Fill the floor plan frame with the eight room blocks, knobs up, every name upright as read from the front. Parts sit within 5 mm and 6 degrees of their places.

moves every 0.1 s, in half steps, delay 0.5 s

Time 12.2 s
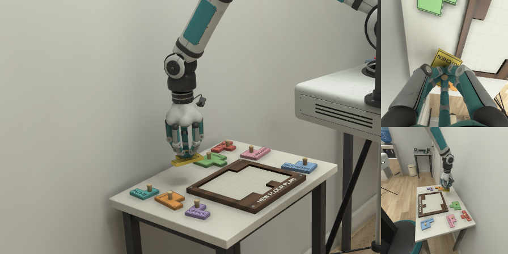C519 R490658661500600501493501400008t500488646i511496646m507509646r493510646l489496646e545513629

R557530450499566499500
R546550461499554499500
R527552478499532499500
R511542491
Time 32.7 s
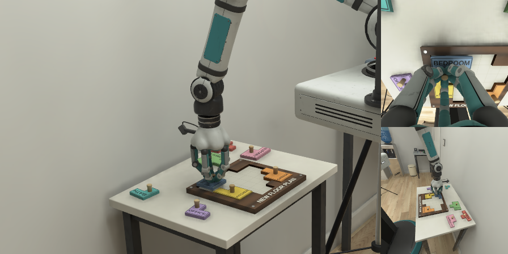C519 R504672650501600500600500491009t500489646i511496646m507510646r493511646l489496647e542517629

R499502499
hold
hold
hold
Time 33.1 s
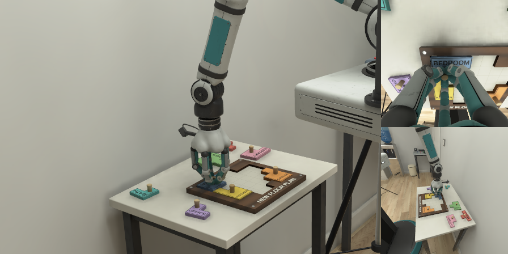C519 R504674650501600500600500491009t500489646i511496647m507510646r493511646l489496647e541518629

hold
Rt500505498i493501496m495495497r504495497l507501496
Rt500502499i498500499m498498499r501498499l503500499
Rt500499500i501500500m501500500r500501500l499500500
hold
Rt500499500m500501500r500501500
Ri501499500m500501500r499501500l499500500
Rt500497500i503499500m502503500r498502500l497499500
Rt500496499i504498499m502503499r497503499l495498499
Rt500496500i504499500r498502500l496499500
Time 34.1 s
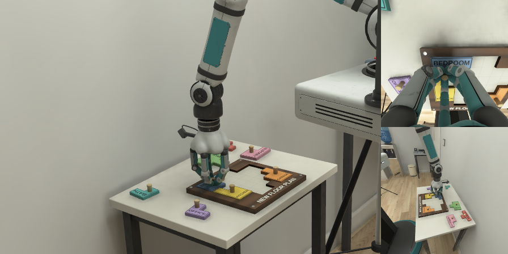C519 R503675650500600500600500491012t500487647i512496647m509511647r492512647l487496647e540519629

Rm501501500r499501500l498499500
R501494499
R501478499t500499500
R500458500500496500500t500498500i502499500m501501500r499501500l498499500
R483442500500480500500t500497500i503499500m501502500r499502500l497499500
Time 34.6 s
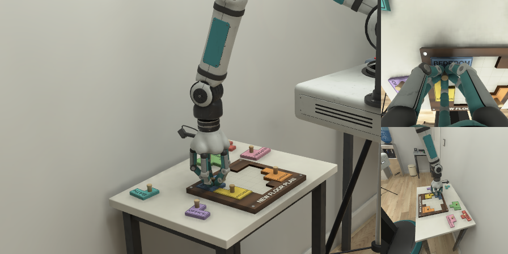C519 R503675650500600500600500491018t500484646i515495646m510514646r490514646l484495646e540519629

R459436499499460501500i502499500
R436456499500442500500
R424482501500428500500
R418496501500424500500
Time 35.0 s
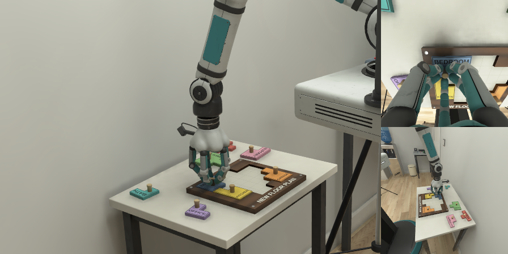C519 R503672650500600500600500492020t500482647i517495647m511515646r489515646l483495646e541518629

R418498501500422500500
R421496501499422501500
R421498501499422501500
R422506500500426503500
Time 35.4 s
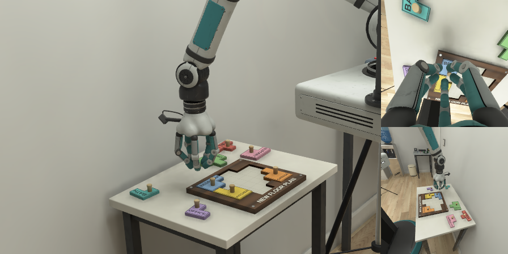C519 R492661650500600500597500526024t500480647i519494647m512517646r489517646l481494646e543512625

R431518500501432501500
R453526499501452501500
R477530500499476501500
R493520502499490501500
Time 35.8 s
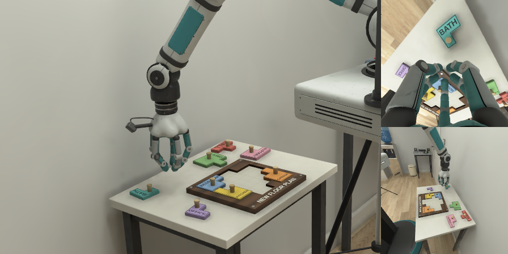C519 R474661650500600500566500575025t500480647i519494647m512517646r488517646l480494646e537520624

hold
hold
hold
R501516499
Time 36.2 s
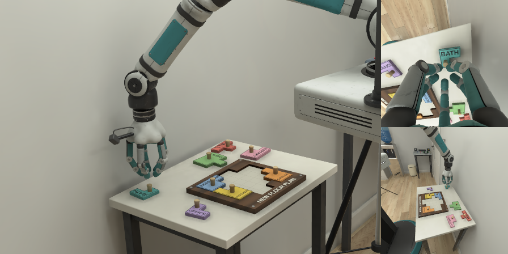C519 R460667650501600500527500596025t500480647i519494647m512517646r489517646l480494646e530534623

R501534499t500502500i498501500m499499500r500499500l501500500
R504536499m499498500r501498500l502501500
R503528500t500504498i495502497m497496498r502496498l505502498
R503514500t500501500i499500500m500499500r500499500l501500500
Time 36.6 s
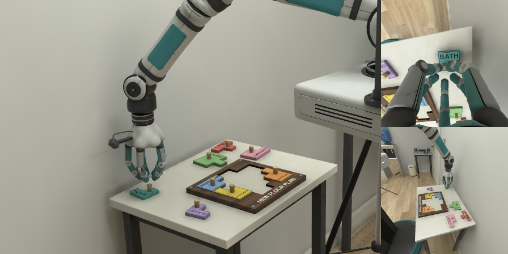C519 R460668650500600500526500597025t500480647i519494647m512517646r489517646l480494646e530535623

R503502500
Rt500502499i497501499m498497499r502498499l503501499
Rt500501500i499500500m500500501r500500501l500500501
Rt500504501i497501501m498497501r502498501l503501501
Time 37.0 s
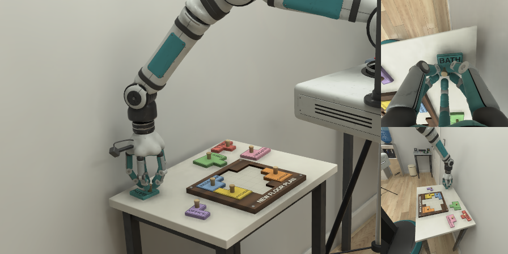C519 R460675650500600500526500597020t500482646i517495646m510515646r489515646l482494646e528541624

Rt500503501i497501501m498497501r502498501l503501501
Rt500505500i496502500m497496500r503496500l505502500
Rt500506500i494502500m496495500r503495500l506502500
Rt500501500i497501500m499499500r500499500l504501500
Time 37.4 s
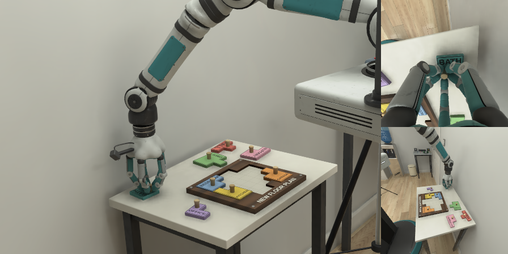C519 R460676650500600500526500597017t500483646i515495646m510513646r490514645l484495646e528541624

Rt500503498i495501497m496495496r503495497l505502497
Rt500506495i491503493m494491492r506492493l510503493
Rt500507495m494491493
Rt500506496m494492495r505493495
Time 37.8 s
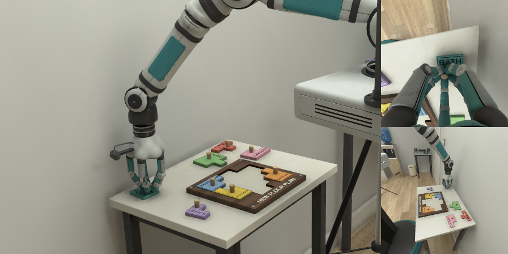C519 R460676650500600500526500597011t500487648i513496647m508511648r492512648l487496648e528541624

Rr505494496l508503495
hold
hold
R501478499
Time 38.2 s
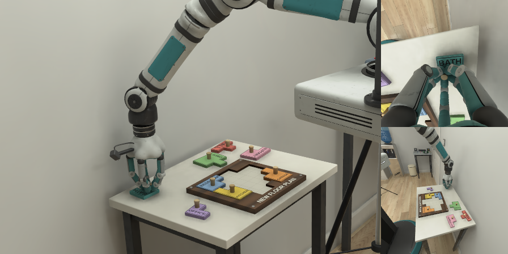C519 R460676650500600500526500597008t500488646i511496646m507510646r493510646l489496646e528541624

R503456500500502500500
R514430503501510501500
R531418505500520500500
R552430512500538500500
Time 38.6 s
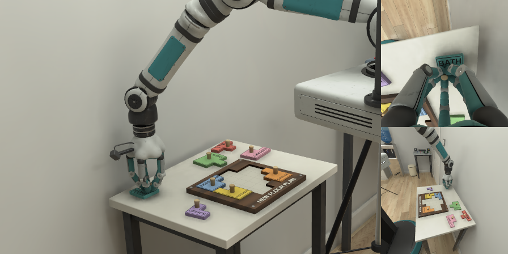C519 R460676650500600500526500597008t500488646i511496646m507510647r493510646l488496646e528541624

R575460517500554500500
R587482520499562499500
R589492520499566499500
R589498520500566500500
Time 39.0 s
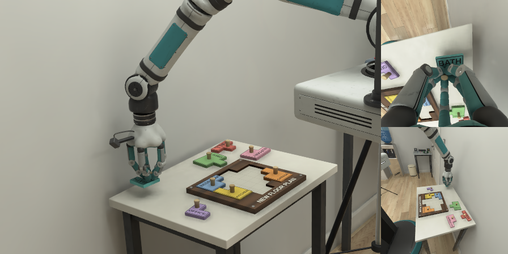C519 R463663651500600500533500594008t500488646i511496646m507510647r493510646l488496646e532529623

R589498520500566500500
R591498521500566500500
R589500520501566499500
R589504520500564497500
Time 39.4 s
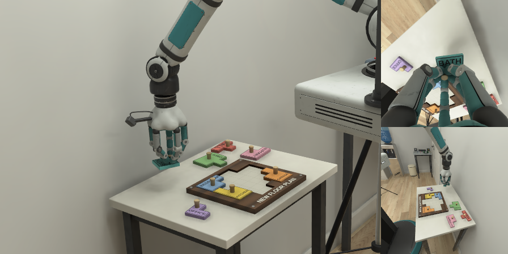C519 R480657655500600500571500570008t500488646i511496646m507510647r493510646l488496646e540517626

R585510519499562499500
R572532517500554500500
R557550513501540499500
R533550507501522499500
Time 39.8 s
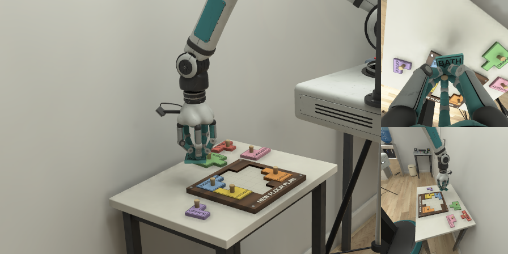C519 R499658659499600500596500527008t500488646i511496646m507510647r493510646l488496646e548510630

R513538501500508500500
R504522499
R503510500
hold
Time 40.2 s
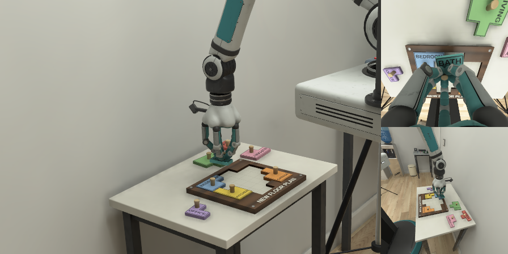C519 R515664663500600500599500487008t500488646i511496646m507510647r493510646l488496646e551511636

hold
hold
R501500501501506501500
R501502501501512501500
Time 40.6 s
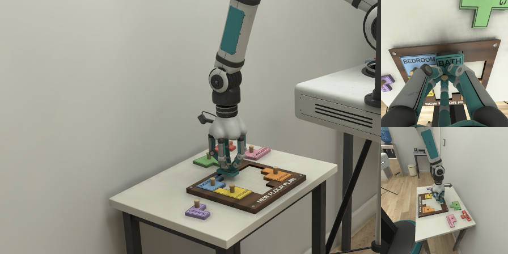C519 R516671663500600500599500484008t500488646i511496646m507510647r493510646l488496646e549515638

R503504500500508500500
R503504500
R503506500
R503508500
R503508500
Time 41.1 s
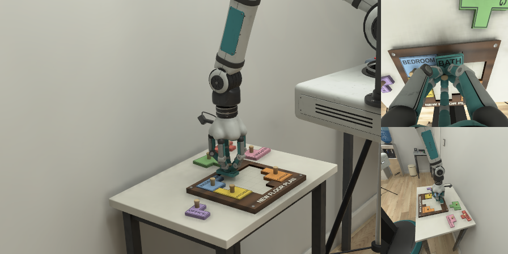C519 R516671664500600500598500482008t500488646i511496646m507510647r493510646l488496646e549515638

R501506499
R501504499
R501504501
hold
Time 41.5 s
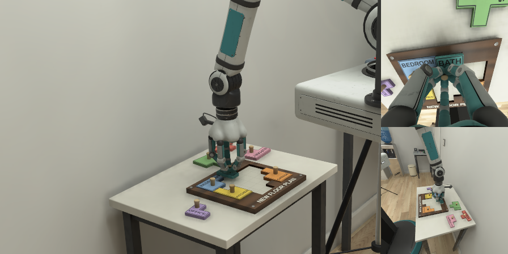C519 R516673664500600500598500478008t500488646i511496646m507510647r493510646l488496646e548517639

R501500501
R501500501t500505498i493503496m494492494l509502495
hold
hold
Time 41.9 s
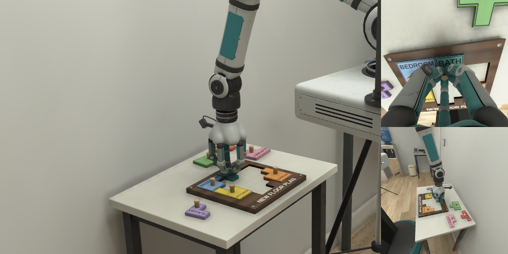C519 R516674664500600500598500478008t500488646i511496646m507510647r493510646l488496646e548518639

Rt500502498i496502498m497496497r503497498l505501497
Rt500500499i499500500m500500501r500499500l500501500
Rt500499500i501500500r500501500l499500500
Rm500501500r500501500
Rt500499500i501500500m500500499r500501500l499499500
Rt500499500i501499500m501501499r499501500
Rt500497500i503499500m502503499r498503499l497499500
Rt500497500
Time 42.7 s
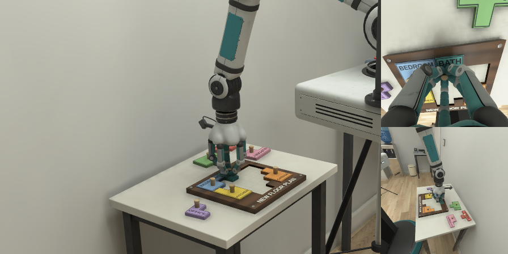C519 R516675664500600500598500478011t500487646i512496646m508511648r492512646l487496647e548518639

Rt500497500i503499500m502502500r499501500
hold
R503486500l499500500
R503466500t500499500i501500500
R500446508500486500500t500497500i503499500m502503500r498502500l497499500
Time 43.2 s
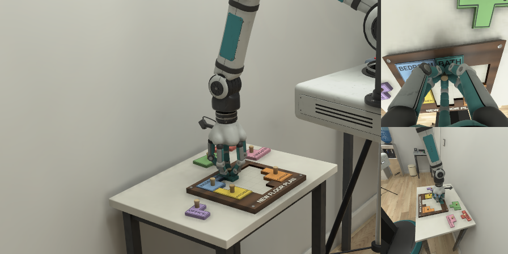C519 R516675664500600500598500478016t500485646i514495646m509513646r490514646l485495647e548518639

R493434524500460500500
R488446541500434500500
R485472553500414500500
R482490558500406500500
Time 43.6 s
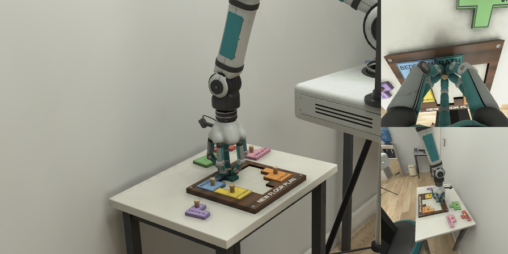C519 R516672664500600500598500478019t500483646i516495646m510514646r490514646l484495647e549516638

R481496560500402500500
R481498560500402500500
R484498560500402500500
R484498560500402500500
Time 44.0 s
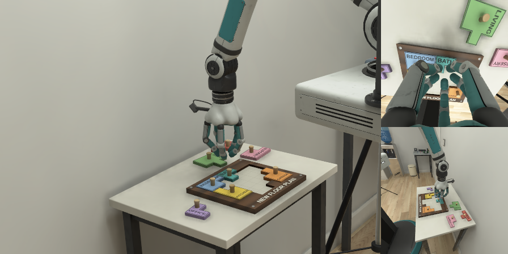C519 R514661671500600500599500515024t500480646i519494646m512517646r488516646l481494647e553510637

R482498558501402501500
R482502558501404501500
R484510557500406500500
R486522545500424500500
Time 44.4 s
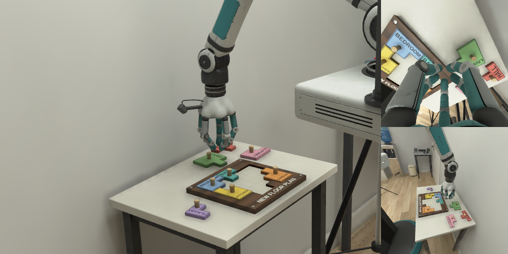C519 R508661686500600500556500583025t500480646i519494646m512517646r488516646l481494647e553516644

R492532528501452501500
R497528511501478501500
hold
R503500500500498500500
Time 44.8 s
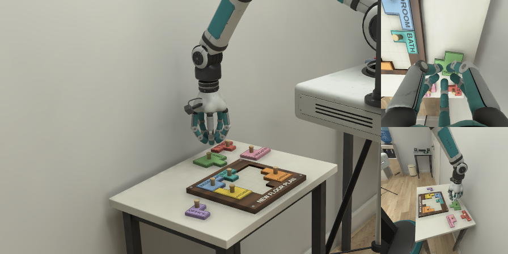C519 R504662699500600500487500599025t500480646i519494646m512517646r488516646l481494647e552524649

hold
hold
R501516499
R501534499t500501500i499500500m499499500r501499500l502500500
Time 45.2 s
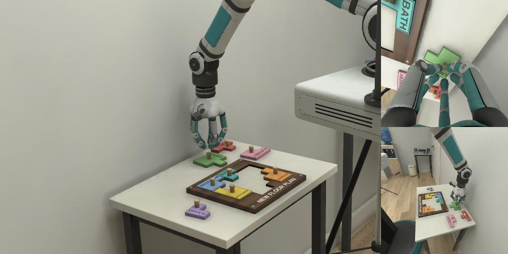C519 R503668702500600500465500594025t500480646i519494646m512517646r488516646l481494647e551530652

R501538499t500503500i497501500m498497500r502497500l503501500
R503530500t500502499i496501498m498497498r502497498l505502498
R503514500t500500501i500500501m500499500r500500501l501501500
Rt500499501i501500501r500501501l501500500
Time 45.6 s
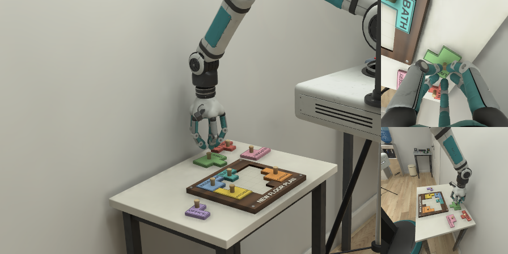C519 R503669703500600500464500593025t500480646i519494646m512517646r488516646l481494647e551532652

Rt500503499i497501499m498497499r502497499l504501498
Rt500501500i499500500m500500501r501499500l501500500
Rt500504500i496501500m498498501r502497500l503501501
Rt500503501i497501501m498498501r502497501
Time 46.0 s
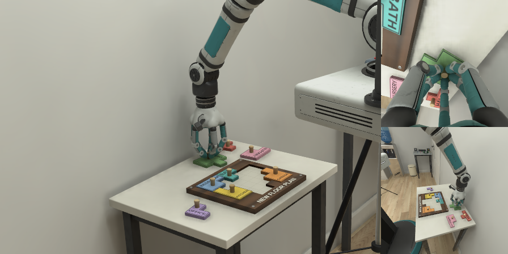C519 R503676702500600500464501593019t500482646i516495645m510514645r490514645l484495646e549537654

Rt500504500i496501500m497496500l504501500
Rt500505500i495502500m497496500r503496500l506502500
Rt500501499i498501499m499499499r501498499l502501499
Rt500504497i494502496m496495496r504494496l506502496
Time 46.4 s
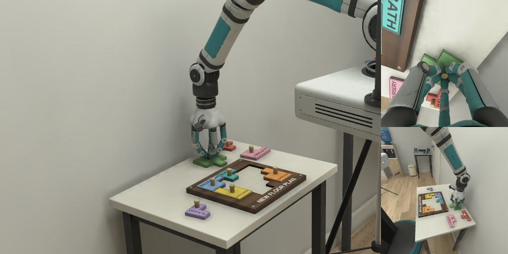C519 R503676702500600500464500593017t500484646i515495646m510514647r491513646l486495646e549537654

Rt500506496i490503493m494491493r506491493l510503493
Rr506492494
Ri492503495m495493495r505493495
Rm495494496l508503495
